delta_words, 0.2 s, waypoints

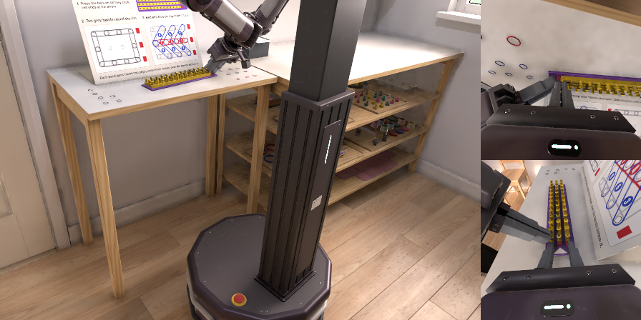R -85 397 1327, -58 57 -58, -71 -1 70, 27. L -78 379 1289, -48 74 47, -71 0 -71, 1. Base. Camera 1216, 3 51 86, 100 -7 0

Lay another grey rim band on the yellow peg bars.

R right 3 down 12 near 2 tipaway 1 tipright 1 L right 1 away 1 tipnear 1 open 7 B499500500
